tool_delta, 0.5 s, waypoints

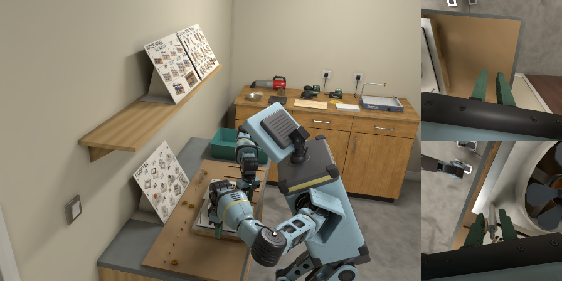R 199 1042 1546, -2 100 1, -91 -1 -42, 27. L 48 959 1178, -1 100 -1, -41 -1 -91, 17. Base. Camera 1141, 1 42 91, 100 -2 0

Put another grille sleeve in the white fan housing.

R500500483500501500500 L500500500 B500500500
